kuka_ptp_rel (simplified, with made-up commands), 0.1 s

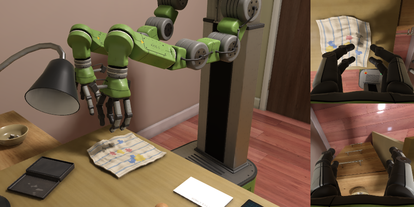R joints -16 41 26 45 122 145 48, 636 -38 774, 0 0 -100, 0 100 0, 126, tips 18 -74 147, 18 74 147, -18 74 147, -18 -74 147. L joints 3 34 46 35 48 -132 138, 684 235 817, 17 1 -99, 6 -100 0, 36, tips 18 26 147, 18 -26 147, -18 -26 147, -18 26 147. Torso joints 523. Camera 1121 1024 1284, -55 -73 -41, -79 61 0

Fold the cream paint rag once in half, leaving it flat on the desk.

R: PTP_REL {A1 0.00, A2 -0.12, A3 -0.17, A4 0.19, A5 0.17, A6 -0.22, A7 0.17}
L: PTP_REL {A1 -0.01, A2 -0.12, A3 -0.37, A4 0.41, A5 -0.09, A6 0.13, A7 -0.08}
